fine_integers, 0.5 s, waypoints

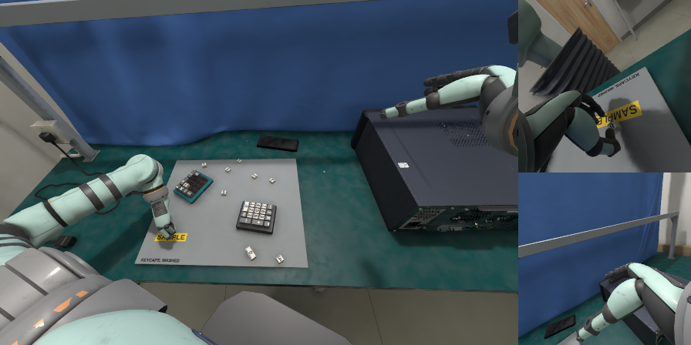R 450 -38 440, 44 70 -56, 86 -51 4, 81, tips 13 -10 103, 18 89 104, 3 90 105. L 235 424 27, -1 0 -100, 64 77 -1, 15, tips 14 -21 90, 14 -59 91, 6 -37 62. Base. Camera 141 37 595, 55 31 -77, 43 -90 -6
44953,-3827,44014,-21091,-12295,-11539,8060,1260,-1035,10330,1784,8902,10427,339,8966,10527,23464,42436,2728,-10698,-29472,85,1452,1408,-2058,9041,1421,-5863,9111,552,-3676,6204,0,0,0

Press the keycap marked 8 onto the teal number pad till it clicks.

44939,-3825,44021,-21070,-12320,-11516,8060,1258,-1031,10331,1784,8896,10429,337,8961,10529,23504,42461,1667,-10694,-29480,57,1189,1406,-2247,8989,1427,-5532,9116,554,-3615,6175,3,18,-6
